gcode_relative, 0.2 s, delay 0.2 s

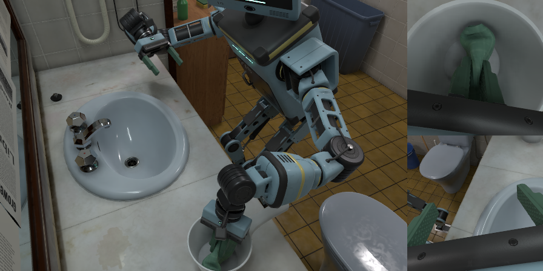R 464 -20 1053, -32 80 -51, 89 44 13, 110. L 564 584 880, 26 18 -95, 55 -83 0, 14. Camera 760 892 1631, -31 -65 -69, -91 42 1

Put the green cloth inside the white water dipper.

T2 G91 G1 X0.0 Y0.0 Z0.0 A0.0 B0.0 C0.0 S10.4
